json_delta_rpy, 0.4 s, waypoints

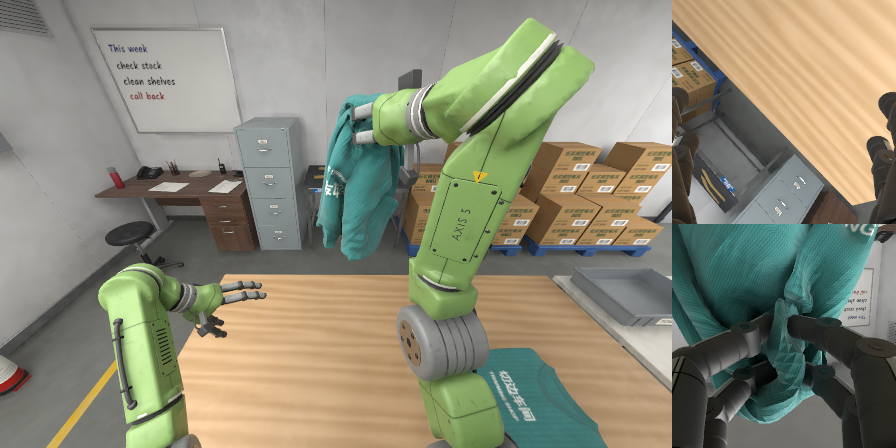R 566 -60 1594, 91 33 -26, -34 94 0, 3, tips 19 -10 145, 18 8 143, -18 9 144, -18 -10 145. L 508 262 1140, 41 -44 -80, -38 71 -59, 126, tips 18 74 147, 18 -74 147, -18 -74 147, -18 74 147. Base. Head 0 33. Camera 123 1 1670, 84 0 -55, 0 -100 0

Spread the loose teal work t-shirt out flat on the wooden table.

{"right": {"position": {"x": -0.1, "y": 0.2, "z": -15.0}, "rotation": {"roll": 0.0, "pitch": 0.1, "yaw": 0.0}, "grip": 0.00, "thumb": {"thumb_x": -0.3, "thumb_y": 22.6, "thumb_z": -12.5}, "index": {"index_x": 0.0, "index_y": -30.1, "index_z": -18.4}, "middle": {"middle_x": 0.0, "middle_y": -31.2, "middle_z": -19.7}, "ring": {"ring_x": 0.0, "ring_y": 33.0, "ring_z": -20.5}}, "left": {"position": {"x": 1.0, "y": -4.4, "z": 23.6}, "rotation": {"roll": 4.7, "pitch": -9.9, "yaw": -13.3}}, "base": {"forward": -0.1, "left": 0.0, "turn_left": 0.0}, "head": {"pan": 0.0, "tilt": 0.1}}
